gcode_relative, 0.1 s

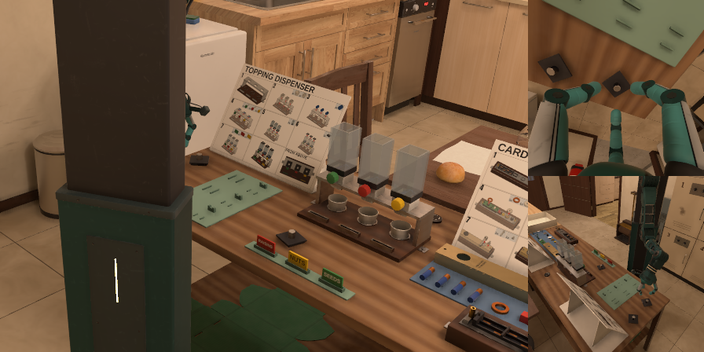R 504 137 113, 0 0 -100, -83 56 0, 52, tips 0 -34 152, 29 17 152, -30 17 153. Base. Camera -1170 -494 883, 88 19 -43, 24 -97 6

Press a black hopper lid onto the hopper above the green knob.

G91 G1 X0.4 Y6.9 Z-13.8 A0.1 B0.2 C1.5 S51.9
